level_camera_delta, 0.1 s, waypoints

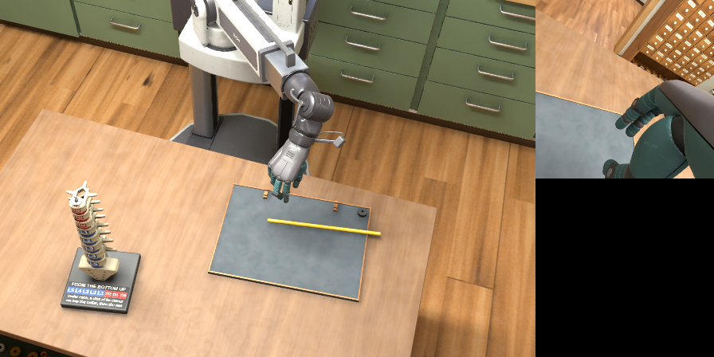R 92 1412 1014, 1 100 -3, -60 -2 -80, 37, tips 15 21 122, 24 74 123, 6 74 123, -8 32 78, -18 32 70. Base. Camera 1615, 2 80 60, 100 -3 0

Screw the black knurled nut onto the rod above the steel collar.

R547525515501485501499t500500500i500500500m500501500r500500499l501500500 B500500500
